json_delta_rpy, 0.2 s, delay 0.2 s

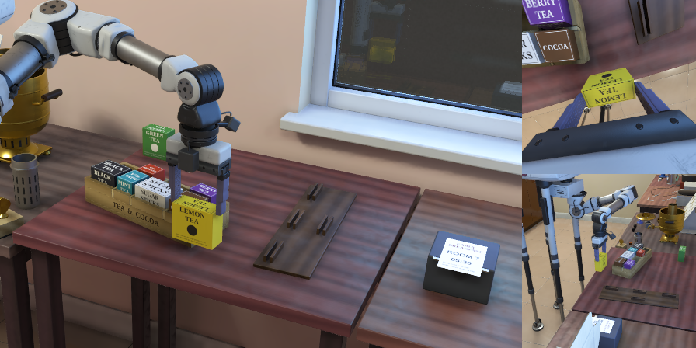R 541 -294 140, 0 0 -100, 4 -100 0, 87. Base. Camera -468 -976 750, 80 44 -41, 50 -86 5

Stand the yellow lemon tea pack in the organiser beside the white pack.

{"arm": {"position": {"x": 36.3, "y": 37.4, "z": 7.1}, "rotation": {"roll": -0.1, "pitch": -0.1, "yaw": -1.6}, "grip": 0.78}}
